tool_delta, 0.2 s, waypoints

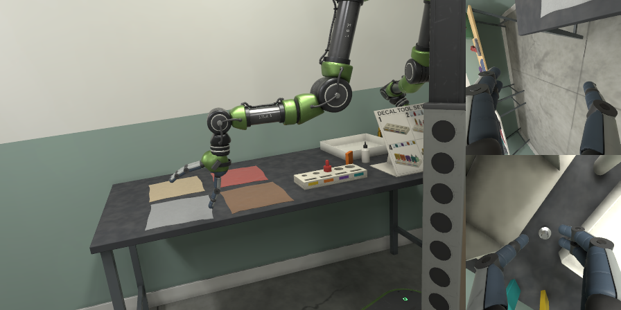R 788 429 1666, -15 97 -21, -82 1 58, 47, tips 0 -33 145, 12 32 146, -12 32 146. L -169 360 1023, -71 70 -5, 70 71 6, 126, tips 0 75 145, 12 -74 147, -12 -74 147. Base. Camera 1331, -3 25 97, 99 12 0

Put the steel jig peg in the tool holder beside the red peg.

R497501512500500498499t500500500i500500500m500500500 L500500501500501501500 B500499500
